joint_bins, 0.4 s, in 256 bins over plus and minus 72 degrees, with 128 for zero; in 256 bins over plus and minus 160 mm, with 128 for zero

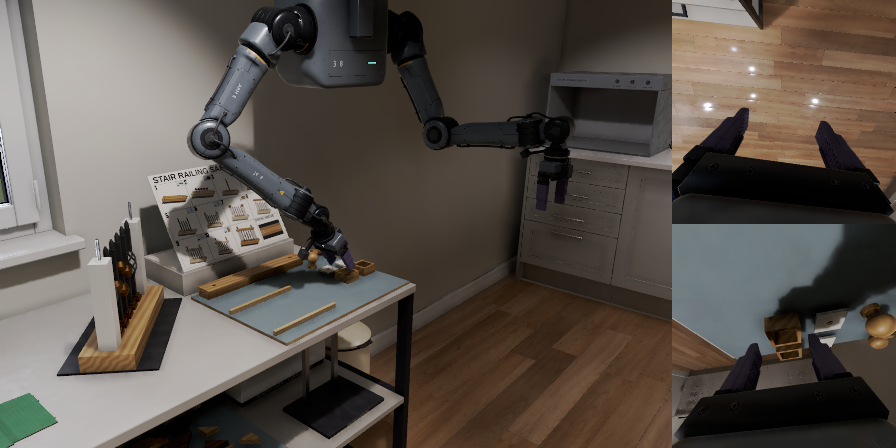R joints -6 42 -63 97 -26 -20 -6, 118 -82 75, -6 56 -83, -99 -11 0, 66. L joints 22 4 8 80 2 -102 -11, 550 331 276, 0 0 -100, 0 100 0, 94. Torso joints 699. Camera 1301 -1176 698, -71 64 -30, 67 74 0

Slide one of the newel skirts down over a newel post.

130 120 126 111 131 135 121 178 128 128 128 128 128 128 128 255 128
